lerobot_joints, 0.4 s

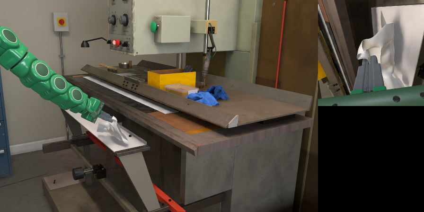R joints -5 14 -26 25 18 -5 -58, 820 276 882, 82 12 -55, -55 -8 -83, 2. Camera 306 -976 1295, 51 82 -25, 85 -52 1
{"j1.pos": -5.2, "j2.pos": 14.1, "j3.pos": -25.8, "j4.pos": 24.6, "j5.pos": 18.3, "j6.pos": -5.5, "j7.pos": -58.3, "grip.pos": 2}

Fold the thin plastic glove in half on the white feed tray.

{"j1.pos": -3.8, "j2.pos": 12.3, "j3.pos": -27.6, "j4.pos": 23.2, "j5.pos": 20.8, "j6.pos": -2.6, "j7.pos": -57.0, "grip.pos": 5}
